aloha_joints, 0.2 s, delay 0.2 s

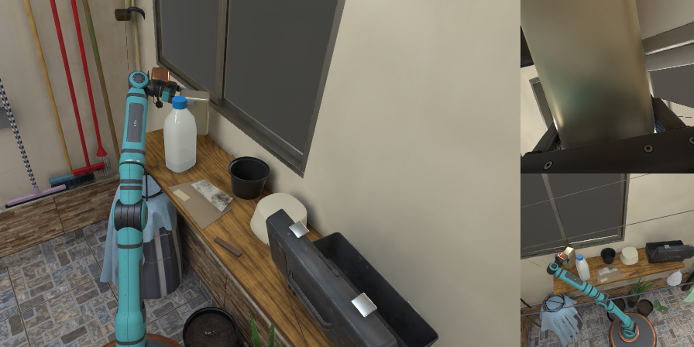R joints -14 25 32 -82 99 59, 816 -38 1442, 17 -97 -20, 98 18 0, 85. Camera -569 -416 2133, 80 2 -60, 11 -99 11
[-0.242, 0.444, 0.555, -1.438, 1.729, 1.025, 0.77]

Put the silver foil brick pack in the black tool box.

[-0.250, 0.387, 0.444, -1.276, 1.442, 0.841, 0.72]
